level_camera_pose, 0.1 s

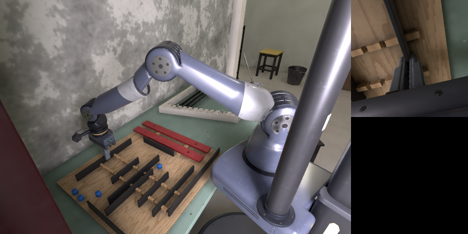R -306 580 639, 0 100 0, -80 0 60, 5. Base. Camera 615, -1 53 85, 100 3 0
R423645410500600500420500560005 B500500500

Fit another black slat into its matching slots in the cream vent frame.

R423642410500600500420500560000
